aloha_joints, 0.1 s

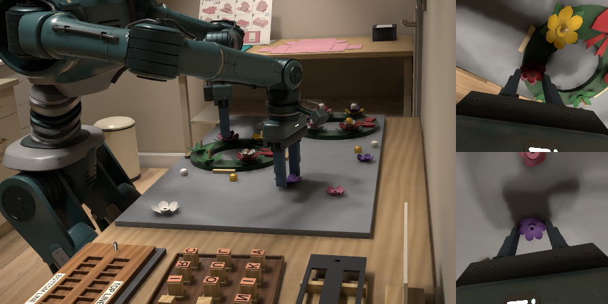R joints 85 26 -103 84 -94 74 -104, 502 -108 29, 1 0 -100, -28 -96 -1, 54. L joints 60 46 -78 132 -112 96 -79, 307 142 57, 0 0 -100, 30 -95 0, 44. Torso joints 377. Base. Camera 702 -1291 453, -25 92 -29, 97 24 -7
[1.055, 0.800, -1.370, 2.302, -1.952, 1.668, -1.386, 0.40, 1.480, 0.450, -1.804, 1.470, -1.634, 1.284, -1.820, 0.49, 0.377, 0.000, 0.000, 0.000]

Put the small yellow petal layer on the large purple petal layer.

[1.081, 0.820, -1.343, 2.309, -1.908, 1.683, -1.405, 0.40, 1.480, 0.450, -1.804, 1.469, -1.634, 1.284, -1.820, 0.49, 0.377, 0.000, 0.000, 0.000]
